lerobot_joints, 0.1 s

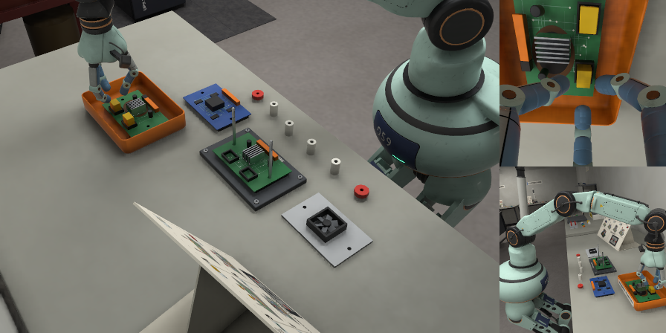R joints 28 51 48 5 71 -11, 576 -307 66, 1 0 -100, 95 -30 1, 30, tips 0 -23 147, 20 11 147, -20 11 147. Torso joints 212. Base. Camera 751 629 732, -34 -63 -70, -88 48 0
{"j1.pos": 27.5, "j2.pos": 51.0, "j3.pos": 48.3, "j4.pos": 5.0, "j5.pos": 71.3, "j6.pos": -11.2, "grip.pos": 21, "thumb_x.pos": 0.0, "thumb_y.pos": -23.1, "thumb_z.pos": 147.1, "index_x.pos": 19.6, "index_y.pos": 11.3, "index_z.pos": 146.8, "middle_x.pos": -19.6, "middle_y.pos": 11.5, "middle_z.pos": 146.7, "t1.pos": 212.0, "forward.pos": 0.0, "left.pos": 0.0, "turn_left.pos": 0.0}

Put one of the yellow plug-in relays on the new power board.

{"j1.pos": 27.3, "j2.pos": 52.0, "j3.pos": 49.0, "j4.pos": 5.0, "j5.pos": 69.5, "j6.pos": -11.1, "grip.pos": 21, "thumb_x.pos": 0.0, "thumb_y.pos": -23.1, "thumb_z.pos": 147.2, "index_x.pos": 19.9, "index_y.pos": 11.6, "index_z.pos": 146.8, "middle_x.pos": -20.0, "middle_y.pos": 11.7, "middle_z.pos": 146.8, "t1.pos": 212.0, "forward.pos": 0.0, "left.pos": 0.0, "turn_left.pos": 0.0}
